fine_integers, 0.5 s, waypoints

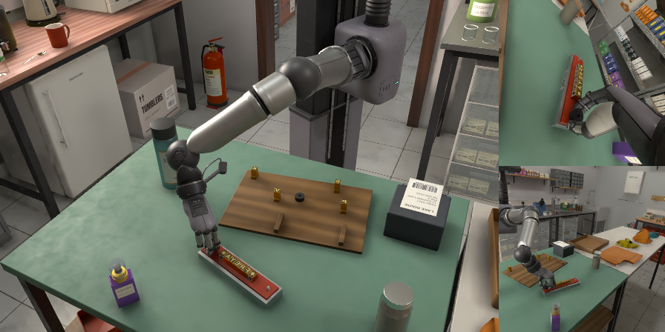R 193 -685 42, 0 0 -100, 95 -31 0, 19, tips 12 21 104, 20 52 105, 5 53 105, -9 34 55. Base. Camera 800 -1006 749, -65 47 -59, 62 79 -5
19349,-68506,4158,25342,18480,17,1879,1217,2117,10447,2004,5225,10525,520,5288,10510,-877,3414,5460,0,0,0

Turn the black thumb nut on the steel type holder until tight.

19278,-68424,4176,31432,1839,-18,311,1349,3137,10247,1904,4825,10425,520,4888,10410,-877,3418,5057,-7,3,0
